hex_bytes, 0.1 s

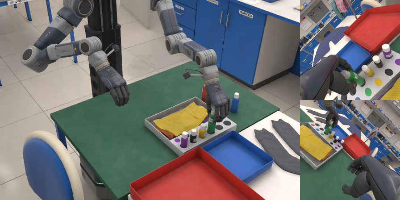R -119 780 1118, 8 99 -7, 73 -10 -67, 43, tips 15 18 124, 21 76 126, 4 75 126, -13 76 122, -27 78 109. L 256 845 1086, -1 100 -3, -42 2 91, 24, tips 15 -27 124, 21 -67 125, 4 -66 125, -13 -61 121, -28 -63 109. Base. Camera 958, 0 57 82, 100 0 0

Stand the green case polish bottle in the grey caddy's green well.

8008008008008008008DA800800800800800800800800800800800800800800800809806812800800800E6B800800800800800800800800800800800800800800800800800800
